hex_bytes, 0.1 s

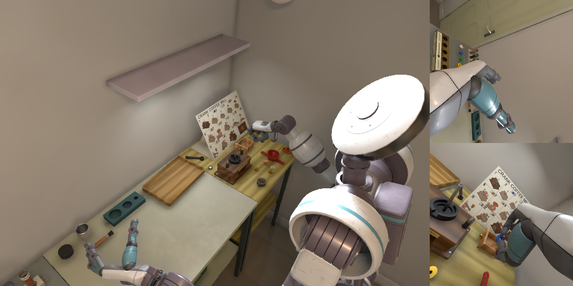R 288 1041 1348, -7 94 32, -79 -25 56, 6, tips 25 38 134, 27 74 136, 9 55 79. L -266 749 476, -40 -11 91, 87 -36 34, 119, tips 21 14 152, 30 -130 154, 6 -130 154. Base. Camera 2001, 3 63 78, 100 -4 0

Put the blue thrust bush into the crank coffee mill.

8F785D75B83C82B7B4FFF800800800800800800800800800800800800800800800000800800800800800800800800800800800800
